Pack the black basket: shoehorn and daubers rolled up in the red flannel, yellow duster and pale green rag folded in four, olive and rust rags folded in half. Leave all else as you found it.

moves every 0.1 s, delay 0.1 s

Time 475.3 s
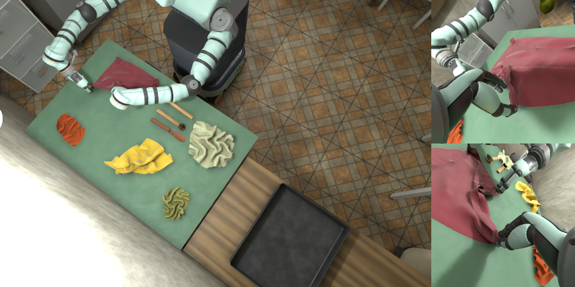C576 R347807389500600500568500427000t509535605i518537604m505544606e347780474 L388804376500600500571500429040t513487604i517434605m503434606e469779380

L500507502500505500500
L500514503500509500500
L500514503500509500500
L501511503500507501500
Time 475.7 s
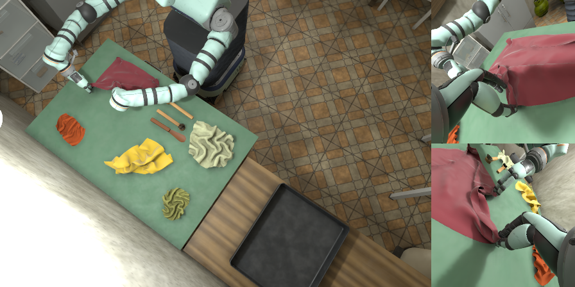C576 R347807389500600500568500427000t509535605i518537604m505544606e347780474 L388808376500600500564500423040t513487604i517434605m503434606e466781382

L502505502499504501500
hold
L501501501
L501501501500500499500i501501500
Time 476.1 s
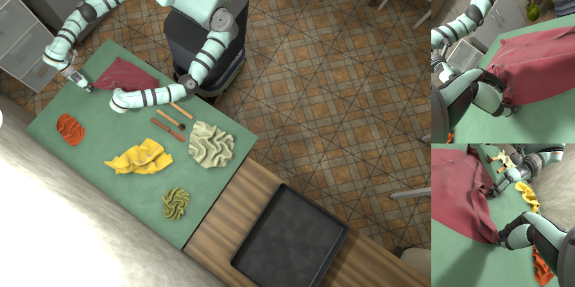C576 R347807389500600500568500427000t509535605i518537604m505544606e347780473 L388810377499600500560500420040t513487604i517434605m503434605e466781383

hold
hold
L502500500t500497500i501503500m500503500
L503500499t500495500i500505500m500505500
L503501498
